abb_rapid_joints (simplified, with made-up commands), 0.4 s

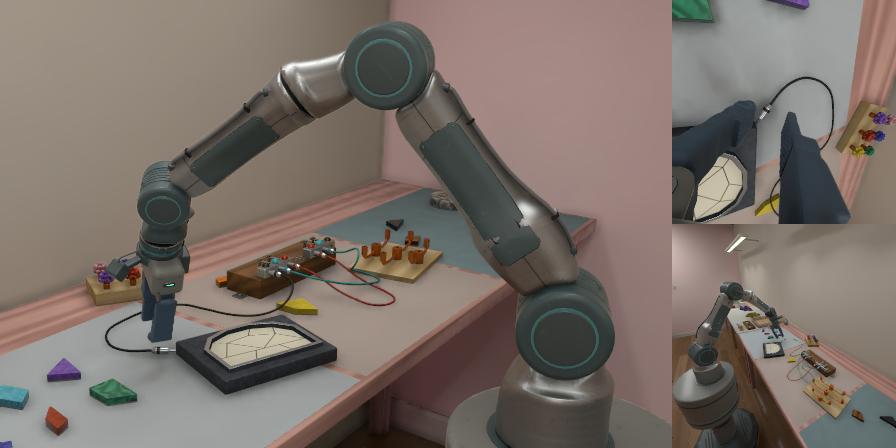R joints -17 32 96 -28 39 160, 660 113 68, 33 -21 -92, 77 -50 40, 36. Torso joints 101. Base. Camera -200 1020 604, 48 -83 -29, -86 -51 3
MoveAbsJ [-16.9,32.1,96.2,-28.4,39.3,160.0], v10, fine, tool0;
g_MoveTo 36.3;
Set_torso [100.5];
Set_base [0.0,0.0,0.0];

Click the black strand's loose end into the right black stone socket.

MoveAbsJ [-17.7,33.8,95.4,-30.6,40.7,166.1], v30, fine, tool0;
